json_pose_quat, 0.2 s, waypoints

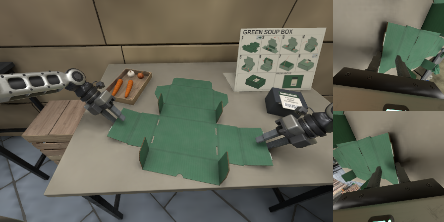R 453 -274 37, 1 56 -83, -1 -83 -56, 40. L 459 282 37, -1 -56 -83, -1 -83 56, 41. Base. Head 11 46. Camera 119 15 479, 68 13 -72, 19 -98 0
{"right": {"position": [0.453, -0.274, 0.037], "rotation": [0.292, -0.957, 0.005, -0.001], "gripper": 0.040}, "left": {"position": [0.459, 0.282, 0.037], "rotation": [0.293, 0.956, -0.007, -0.003], "gripper": 0.041}, "base": [0.000, 0.000, 0.000], "head": [0.190, 0.799]}

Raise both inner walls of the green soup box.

{"right": {"position": [0.452, -0.262, 0.056], "rotation": [0.317, -0.949, 0.004, -0.001]}, "left": {"position": [0.458, 0.271, 0.056], "rotation": [0.319, 0.948, -0.007, -0.004]}, "head": [0.189, 0.796]}
